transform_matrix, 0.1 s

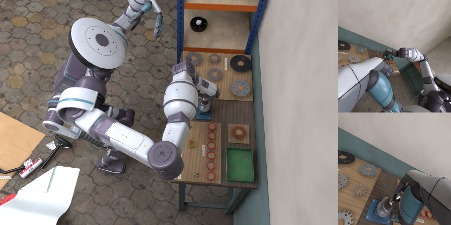R 639 28 945, -1 3 -100, 99 -14 -1, 8, tips 23 38 133, 27 75 135, 9 56 79. L 296 268 1151, -40 -86 -32, -91 35 20, 119, tips 21 14 152, 30 -130 154, 6 -130 154. Base. Camera 605 -826 2341, -9 47 -88, 99 14 -2
right matrix: 0.139 0.990 -0.007 0.639 0.990 -0.139 0.027 0.028 0.026 -0.010 -1.000 0.945; gripper: 0.008; thumb: 0.023 0.038 0.133; index: 0.027 0.075 0.135; middle: 0.009 0.056 0.079
left matrix: 0.057 -0.914 -0.401 0.296 -0.368 0.354 -0.860 0.268 0.928 0.196 -0.317 1.151; gripper: 0.119; thumb: 0.021 0.014 0.152; index: 0.030 -0.130 0.154; middle: 0.006 -0.130 0.154
base: 0.000 0.000 0.000

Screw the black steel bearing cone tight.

right matrix: 0.573 0.819 -0.002 0.636 0.819 -0.573 0.010 0.032 0.007 -0.007 -1.000 0.945; gripper: 0.000; thumb: 0.025 0.044 0.130; index: 0.028 0.067 0.132
left matrix: 0.057 -0.915 -0.399 0.296 -0.366 0.353 -0.861 0.269 0.929 0.195 -0.315 1.151; thumb: 0.021 0.013 0.152
